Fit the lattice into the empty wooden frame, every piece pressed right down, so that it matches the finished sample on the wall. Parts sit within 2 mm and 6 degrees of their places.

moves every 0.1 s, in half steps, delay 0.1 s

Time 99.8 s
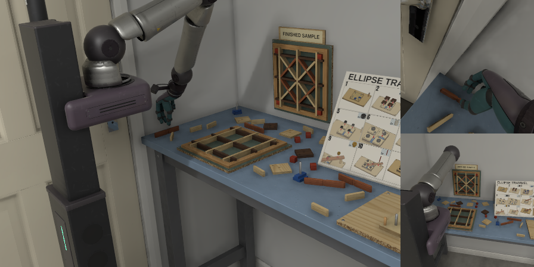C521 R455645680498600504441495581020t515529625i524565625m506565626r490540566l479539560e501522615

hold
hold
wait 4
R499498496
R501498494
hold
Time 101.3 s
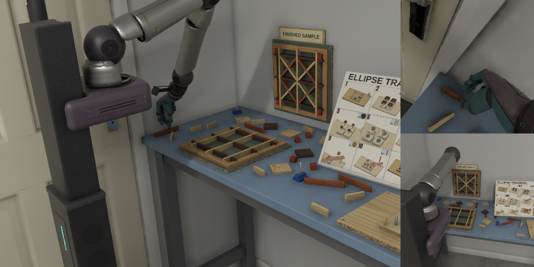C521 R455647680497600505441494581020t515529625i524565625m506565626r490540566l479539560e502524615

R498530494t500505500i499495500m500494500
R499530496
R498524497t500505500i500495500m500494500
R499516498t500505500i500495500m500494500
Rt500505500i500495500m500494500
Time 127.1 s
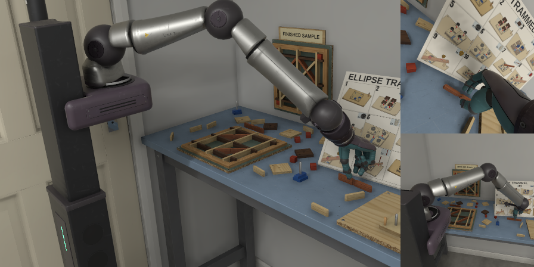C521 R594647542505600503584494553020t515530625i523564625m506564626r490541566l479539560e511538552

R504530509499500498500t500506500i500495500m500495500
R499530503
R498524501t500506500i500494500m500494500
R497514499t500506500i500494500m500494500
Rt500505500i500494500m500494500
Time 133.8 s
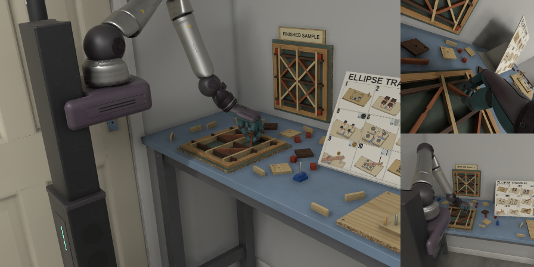C521 R532648626507600501599493486002t515539624i523555625m506555625r490543556l478542551e473518644

R501494494
R501490494
R501486494
R501486494
hold
hold
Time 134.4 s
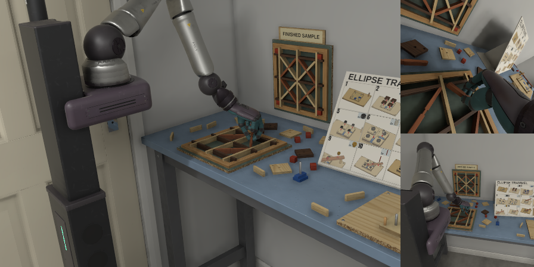C521 R532647625507600501599493486002t515539624i523555625m506555625r490543556l478542551e473516644

hold
R499498498
hold
hold
R501496497493498500500
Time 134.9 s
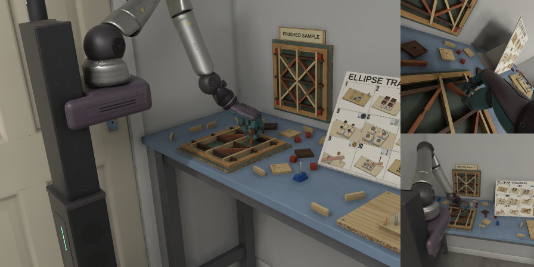C521 R532646625507600501599493486002t515539624i523555625m506555625r490543556l478542551e473515644

R500496500487496502500
R499494503485496503500
R499494503487496502500
R500496500491498501500
hold
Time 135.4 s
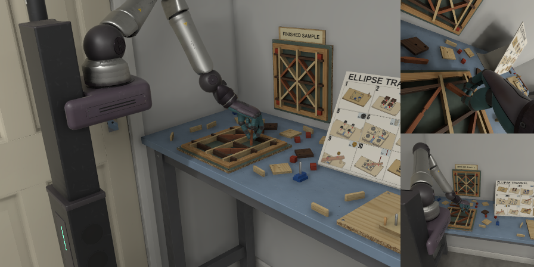C521 R532645625506600494599493488002t515539624i523555625m506555625r490543556l478542551e467517648

hold
hold
R498498497506502498500
R497498499512504500500
R496498498512504500500
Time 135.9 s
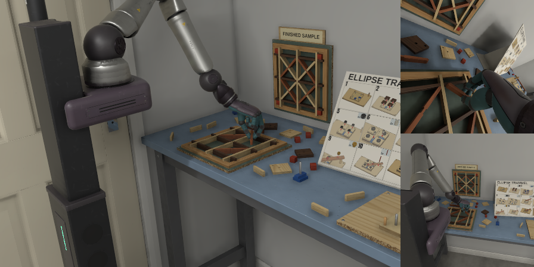C521 R532645625506600492599493489002t515539624i523555625m506555625r490543556l478542551e466518649

R499498498
hold
hold
R499502498496500501500
R499504498493502500500
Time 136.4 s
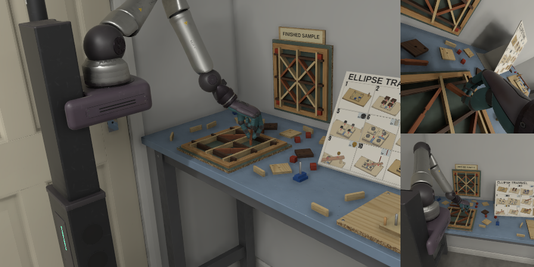C521 R532645626506600497599494487002t515539624i523555625m506555625r490543556l478542551e469516646

R499508498
R499510498
R500508500498500501500
R502506503
R501504502504500499500
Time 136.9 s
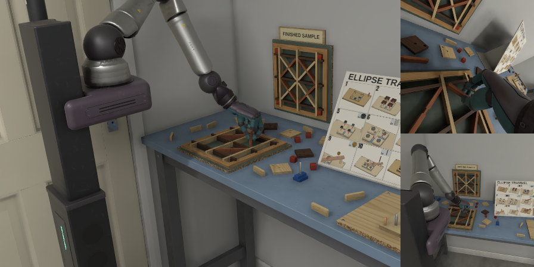C521 R532647626506600494599493486002t515539624i523555625m506555625r490543556l478542551e466519649

R499502498508500497500
R499504496512500497500
R499504496511500498500
R499504496509500499500
hold
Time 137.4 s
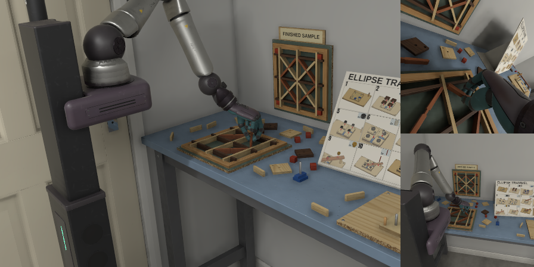C521 R532648626507600499599493486001t515539624i523555625m506555625r490543556l478542551e470518647

hold
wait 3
R499498498t501511497i499494498m500495498
Rt500504499i500498499m500498499
Rt500499500i500501500m500501500
Rt500497500i500503500m500503500
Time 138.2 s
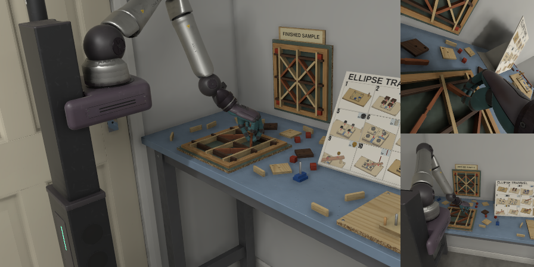C521 R532648626507600501599493486003t514538625i524556625m506556625r490543556l478542551e472517645

Rt500495500i500505500m500505500
Rt501495500i500506500m500506500r500500503l500498504
Ri500504500m500504500r500499504l500499503
Rr500498507l501498506
Rr500499504l500500503
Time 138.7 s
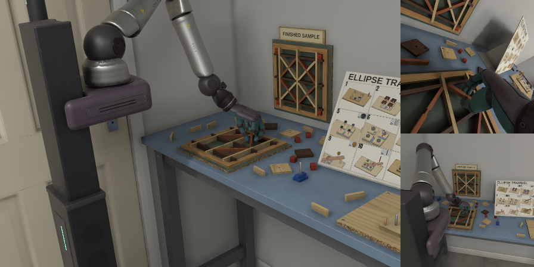C521 R532648626507600501599493486015t515532625i524562625m506562625r490542559l478541554e472517645

Rr500500504l500500503
Rr500500502l500500502
Rr500500502
R499496496r500500502
R498484497r500500502l500500501
R498470497r500499501
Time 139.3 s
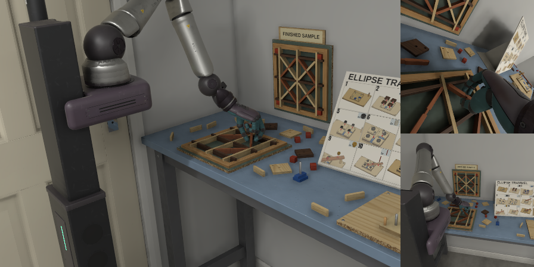C521 R532648626507600501599493486016t515532625i524562625m506562625r490541565l478540558e472517645

R491464501502502511500
R484468505503504522500l501499501
R482486505502504525500
R486502504500502522500
R491516501
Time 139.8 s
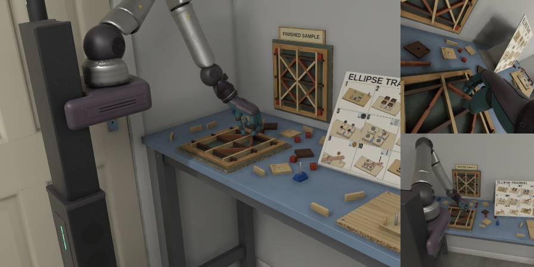C521 R529643627497600502599503484016t515532625i524562625m506562625r490540566l479539560e471510641

R496520501
R498522497501500502500
R498522497
R499522496
R498524497
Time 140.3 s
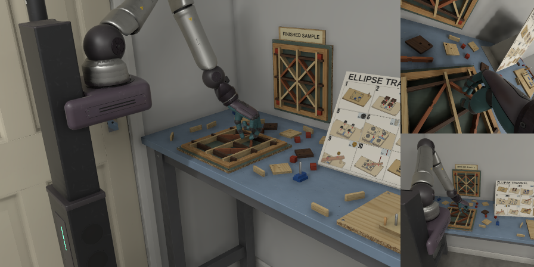C521 R528647627493600502598507484015t515532625i523562625m506562625r490540566l479539560e474511641

hold
R496514498
R494514499499500503500i501502501
Ri501503502
Rm501503502
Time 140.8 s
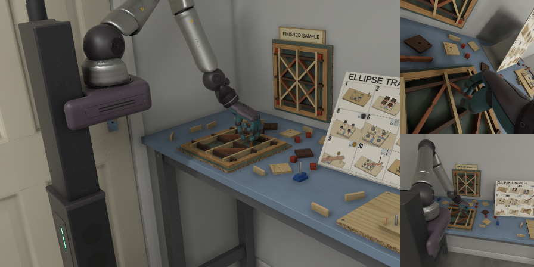C521 R529648627494600502598506483013t515532625i523559624m506560624r490540566l479539560e475513641

Ri501504502
R493504497i501505502m501503502
R494486499i501506502
R508468502501496502500i501507502m500504502
R533448510502490496500m500503501
R563444516506482491500t500496500i500503499m500503499
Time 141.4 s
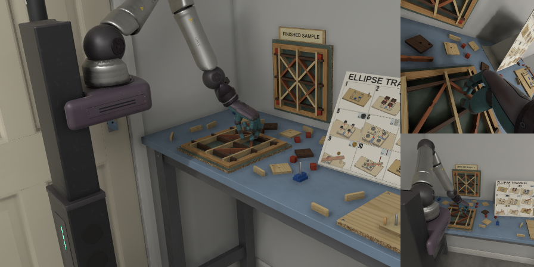C521 R529646628493600501598507484017t515532625i524564627m507563626r490540566l479539560e474511640

R594454527508472487500i499501499m500502499
R616472534511466483500
R628484538514462481500
R629492540517462482500i500499500
R629496540517460482500
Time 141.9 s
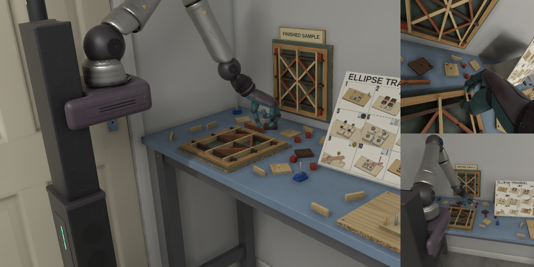C521 R548638634501600506600499503024t515528625i523566626m507566626r490540566l479539560e484506628

R630498541518460483500t500504499i500498499m499498499
R630502541518460483500t501509498i500496499m499495498r500500499l500500499
R622508540519464485500t500503499i500498499m500498499r500501500l500500499
R610516536518468488500t500506498i500496499m500497499r500501499l500500499
R584524529515476490500t501509497i499494498m500495498r500500497l500500497
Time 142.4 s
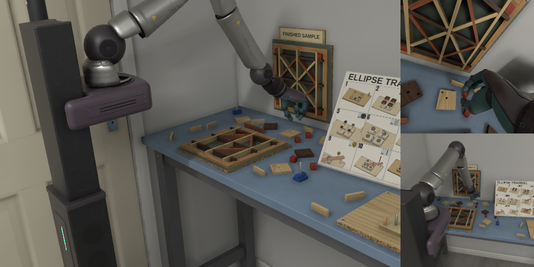C521 R575638643508598519594486530014t516534623i523563625m506563624r490540565l479539559e504516603

R556532520510486493500t501511497i499494499r500500497l501500497
R529534515m500496499r500500497
R510530512t499492503i501504502m500503502r500500503l500500503
R503520508t499488504r500500502
Rm500504502r500500502
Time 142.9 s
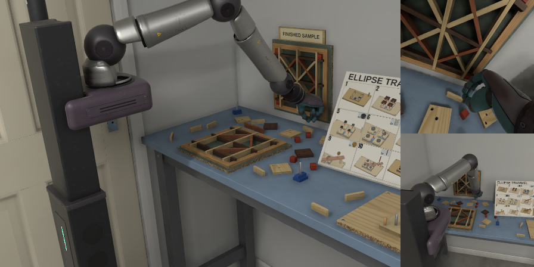C521 R587644648510596526590480539001t516542621i523558624m506558623r490540563l479539557e513532589

R498504501r500500501
Ri500501500
hold
hold
hold
hold
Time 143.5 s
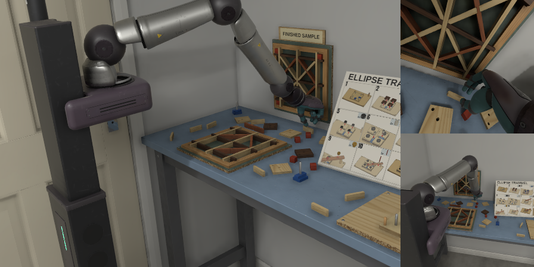C521 R587646649510596526590480539016t515531624i524562625m506562625r490540566l479539560e513534589

R497498499
R497498502
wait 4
R498506504
R498516511
R497526514
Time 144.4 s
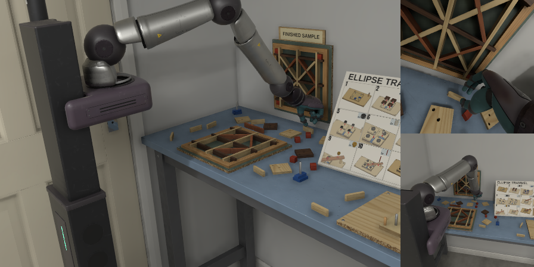C521 R587646649510596526590480539016t515531624i524562625m506562625r490540566l479539560e513534590

R499532513t500505500i500495500m500496500
R501528509
R502524506t500505500i500495500m500495500
R501514504t499505500i500495500m500495500
Ri500495500m500495500
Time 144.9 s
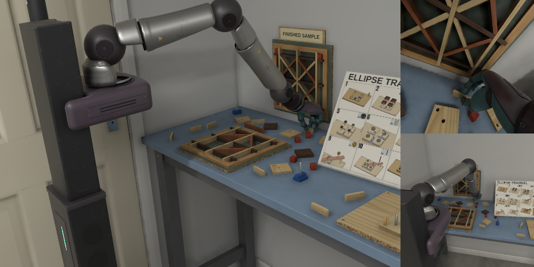C521 R587652651510596526590480539007t516536624i524558625m506558625r490540566l479539560e514539592

Rt500501500i500499500m500499500
R497500499t501507497i499497498m500498498l500500499
Rt502514495i498495497m500496497r500500497l500500497
Rt502517494i498492497m500493497l501500497
Rr500500497
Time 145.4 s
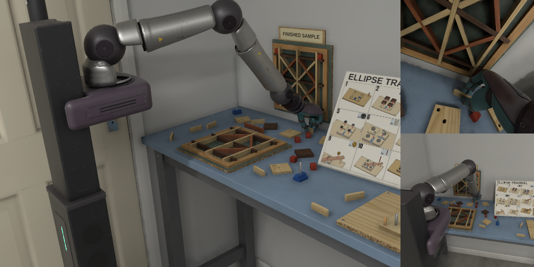C521 R587653652510596526590480539004t515537624i524556625m506556625r490540565l478539558e514541593

R497494499m499493497r500500497l501501498
R497482495l501501498
R493464490r500500497l500500498
R483442482500502500500r500500497l500500498
R467428479501506502500
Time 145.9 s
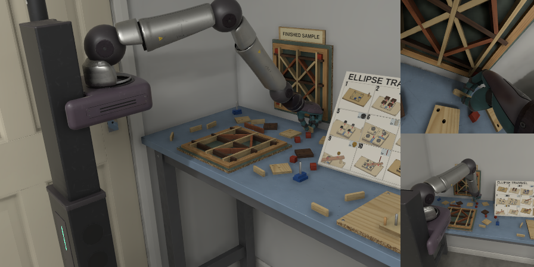C521 R587651651510596526590480539003t515538624i523556625m506556625r491540560l479540555e513538592

R434430483499514503500r499501498l500501498
R403444487499522506500
R380462493497528507500
R371478494496532508500r500501499l500501499
R368488496496534508500
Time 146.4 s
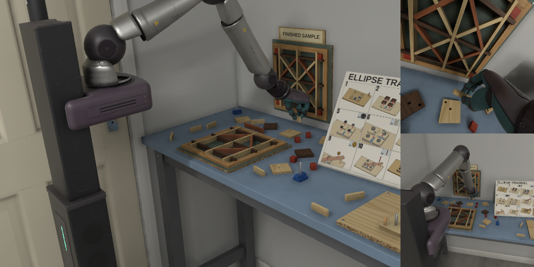C521 R573639649510596525594482530003t515538624i523556625m506556625r490541558l479541552e505518603

R366496497497534509500
R365498498498534508500r500501499l500500499
R365500498498534508500
R365502498498534508500
R367506499498534508500
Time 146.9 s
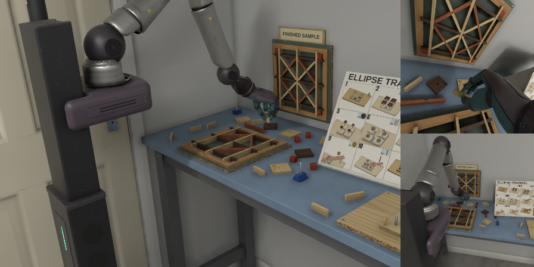C521 R546637648510597521599488507003t515538624i523556625m506556625r490542556l478542551e488508624

R377510499500530507500
R396516502500526507500
R425524502499520506500
R453532502
R477532501499506503500
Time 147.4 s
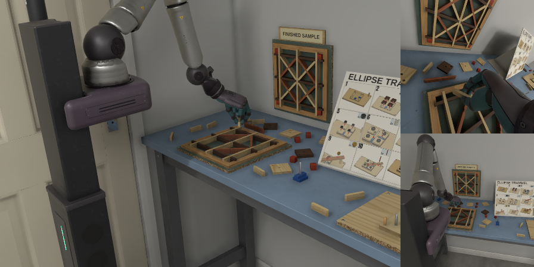C521 R522640649510598519599493486003t515538624i523556625m506556625r490542556l478541551e472506638

R491524501
R497514499
hold
hold
hold
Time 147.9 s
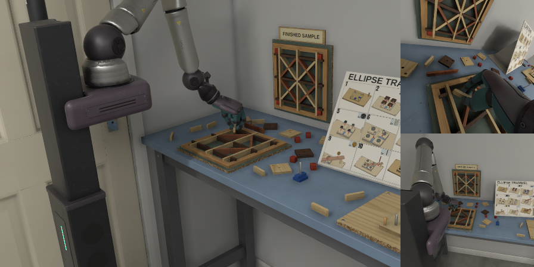C521 R520645649509598519598494483003t515538624i523556625m506556625r490542556l478541551e472510641

hold
hold
hold
R501500494
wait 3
R499498498
hold
R499498498499500498500
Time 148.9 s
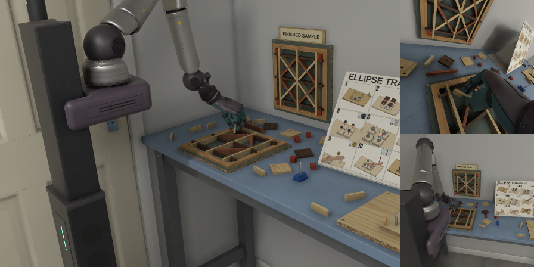C521 R520645649509598519598494483003t515538624i523556625m506556625r490542556l478541551e472510641

R497500499487496492500
R494504502478494485500
R492508503478494485500
R494510502
R498508501
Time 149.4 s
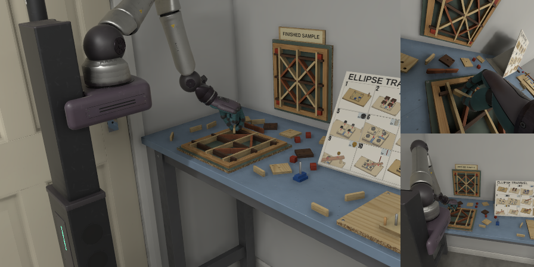C521 R519646650515598509598486487003t515538624i523556625m506556625r490542556l478541551e466513646

R501506502
R503504501509500499500
R499504496517500496500
R500506493524500496500
R499508491524500496500
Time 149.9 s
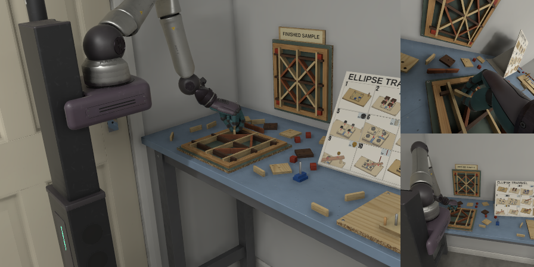C521 R519647650517598513598485487003t515538624i523556625m506556625r490542556l478541551e466515647

hold
R499504496509500499500
hold
hold
hold
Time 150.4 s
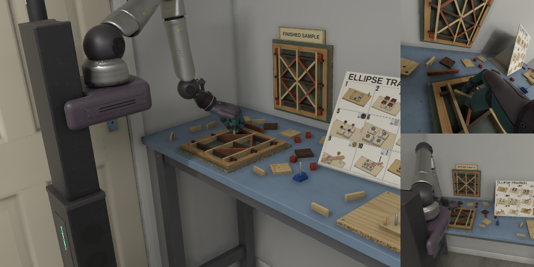C521 R519648650518596522598485485003t515538624i523556625m506556625r490542556l478541551e472516645

hold
R499498498t502511496i499494498m500495498r500501500
Rt501504499i500498499m500498499r500501500
Rt500499500i500501500m500501500r500499500
Rt500497500i500503500m500503500r500499500
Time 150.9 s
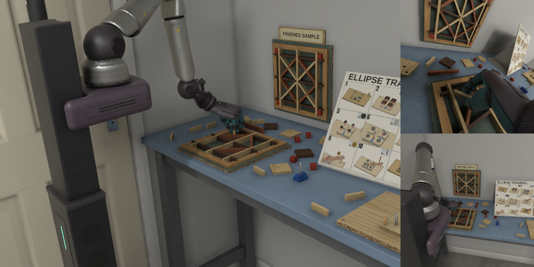C521 R519648650518596522598485485004t515537624i524556625m506556625r490543556l478541551e472516645

Rt500496500i500505500m500505500
R501498497
Rr500499502l500499502
Rr500499504l500499503
Rl501498506
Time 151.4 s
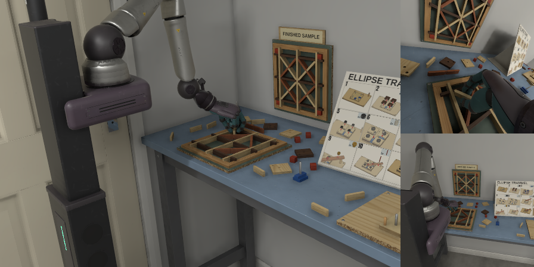C521 R519647650518596522598485485014t514533624i524561625m506561625r490541557l478541552e472516645

Rr500499506l501500504
Rl500500502
Rr500500504l500500502
R499496498m500501500r500500502
R499486498r500500502
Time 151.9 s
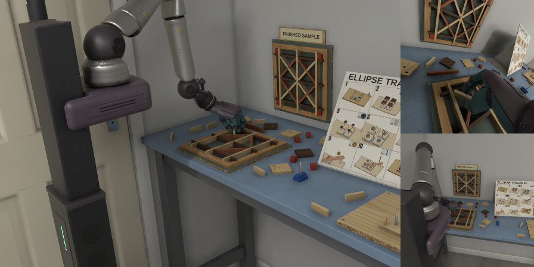C521 R519647650518596522598485485014t515532624i524561625m506561625r490540564l478540557e472516645

R498474497l500500502
R498466497494500506500e476464492
R495466496489502512500
R493476497483502521500l501499501
R492488496479504526500
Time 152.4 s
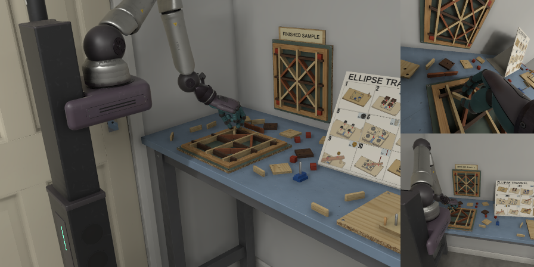C521 R519642649515597518598488485014t515532624i524561625m506562625r490540566l478540559e469511644

R489496495477504530500
R488500496478502531500e401514553
R489506498483502525500e385542569
R492510503489500517500e386564570
R498512504e431552545
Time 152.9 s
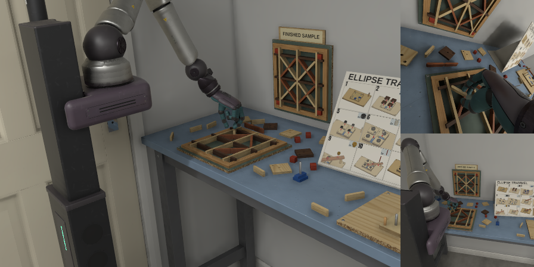C521 R516643648495600503598505483014t515532624i524561625m506562625r490540566l479539560e454510650

R500514500e480528518
R502516496e521506498
R501518494e535500491
R498520494e535502491
R497524495i500504501m501503502e533504492
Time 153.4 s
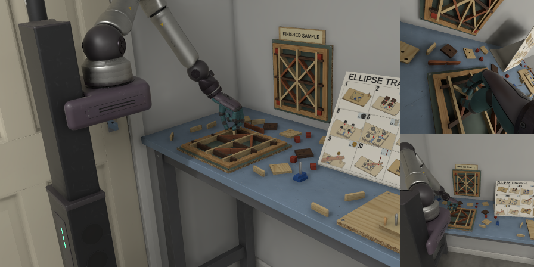C521 R516645649494600502598507484011t515532624i523558624m506559623r490540566l479539560e448515654

R495528496499500503500m501505503e533510495
R495528496i501506502m501506504e531514496
R495528496i501508503m500508505e523514499
Ri502509503e514510500
Ri502510503m500509505
